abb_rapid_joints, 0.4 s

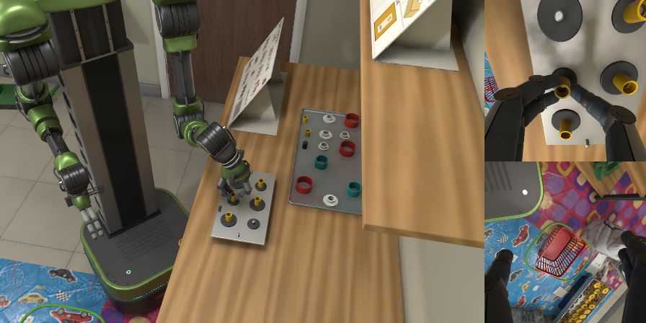R joints 1 -46 126 0 -100 -1, 174 -219 687, 34 0 -94, 94 0 34, 126, tips 0 -75 146, 12 74 147, -12 74 147. L joints -15 5 123 -31 -101 -142, 476 173 891, -3 0 -100, 79 61 -2, 10, tips 0 13 145, 12 -14 147, -12 -13 146. Torso joints 560. Base. Camera 1244 -374 2012, -56 42 -72, 57 82 3
T_ROB_R: MoveAbsJ [1.1,-46.2,126.2,-0.3,-100.2,-1.1], vmax, fine, tool0;
T_ROB_R: g_MoveTo 126.1;
T_ROB_R: Set_thumb [0.0,-74.9,145.6];
T_ROB_R: Set_index [11.5,73.7,146.7];
T_ROB_R: Set_middle [-11.5,73.7,146.7];
T_ROB_L: MoveAbsJ [-15.2,5.1,123.2,-31.3,-101.5,-141.7], vmax, fine, tool0;
T_ROB_L: g_MoveTo 9.5;
T_ROB_L: Set_thumb [0.0,13.0,145.5];
T_ROB_L: Set_index [11.5,-13.8,146.7];
T_ROB_L: Set_middle [-11.5,-13.4,146.1];
Set_torso [559.7];
Set_base [0.0,0.0,0.0];

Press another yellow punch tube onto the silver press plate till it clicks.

T_ROB_R: Set_index [11.5,73.6,146.8];
T_ROB_R: Set_middle [-11.5,73.6,146.8];
T_ROB_L: MoveAbsJ [-15.2,4.7,123.9,-31.4,-101.1,-141.6], vmax, fine, tool0;
T_ROB_L: g_MoveTo 16.3;
T_ROB_L: Set_thumb [0.0,16.5,145.7];
T_ROB_L: Set_index [11.5,-17.2,146.9];
T_ROB_L: Set_middle [-11.5,-16.5,146.1];
Set_base [0.1,0.0,0.0];
